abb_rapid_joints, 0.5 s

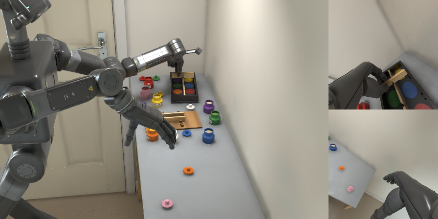R joints 3 119 14 124 98 -58 44, 383 -328 338, 0 0 -100, 100 0 0, 96, tips 15 -12 123, 21 106 124, 4 106 125, -13 107 122, -28 104 102. L joints 51 26 2 49 -23 -85 67, 559 587 68, 2 9 -100, -4 -100 -9, 1, tips 15 -39 124, 23 -55 125, 6 -55 125, -10 -43 56, -22 -42 51. Torso joints 345. Base. Camera 360 -1267 1030, 6 84 -53, 100 -7 -1
T_ROB_R: MoveAbsJ [3.4,118.6,14.4,124.2,98.4,-58.5,44.0], vmax, fine, tool0;
T_ROB_R: g_MoveTo 96.0;
T_ROB_R: Set_thumb [14.9,-12.0,123.1];
T_ROB_R: Set_index [21.1,105.6,124.2];
T_ROB_R: Set_middle [3.9,106.3,125.3];
T_ROB_R: Set_ring [-12.5,106.7,121.6];
T_ROB_R: Set_little [-28.2,104.3,102.2];
T_ROB_L: MoveAbsJ [51.4,26.2,1.6,49.1,-23.2,-85.3,66.5], vmax, fine, tool0;
T_ROB_L: g_MoveTo 1.2;
T_ROB_L: Set_thumb [15.3,-38.8,124.4];
T_ROB_L: Set_index [23.1,-55.2,125.1];
T_ROB_L: Set_middle [6.3,-55.0,124.8];
T_ROB_L: Set_ring [-9.9,-43.4,55.7];
T_ROB_L: Set_little [-21.8,-41.8,50.9];
Set_torso [345.2];
Set_base [0.0,0.0,0.0];

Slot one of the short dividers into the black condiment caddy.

T_ROB_L: MoveAbsJ [55.5,26.6,1.0,44.3,-22.3,-86.6,62.1], vmax, fine, tool0;
T_ROB_L: g_MoveTo 0.0;
T_ROB_L: Set_thumb [16.4,-50.9,120.3];
T_ROB_L: Set_index [21.8,-48.3,122.5];
T_ROB_L: Set_middle [5.7,-48.8,122.0];
T_ROB_L: Set_ring [-10.1,-43.7,55.4];
T_ROB_L: Set_little [-21.4,-41.8,51.0];
Set_base [0.0,-0.1,0.0];
